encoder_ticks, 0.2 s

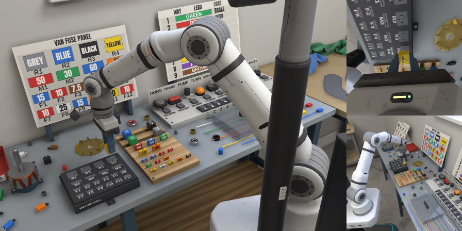R joints -54 34 87 1 59 123, 409 475 93, -1 0 -100, 94 34 -1, 27. Torso joints 447. Camera -521 417 725, 85 -14 -50, -20 -98 -5
1439,2436,3041,2055,2720,3448,27,447

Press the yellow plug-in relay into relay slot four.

1438,2448,3048,2055,2702,3448,0,447
